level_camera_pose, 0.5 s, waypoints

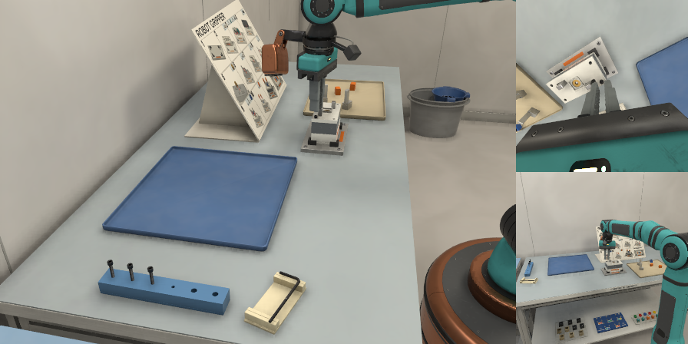R 125 389 1013, 0 100 0, -49 0 -87, 11. Camera 495, -1 48 87, 100 2 0
R531597503500600500451500413011

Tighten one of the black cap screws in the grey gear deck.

R531598503500600500549500413011
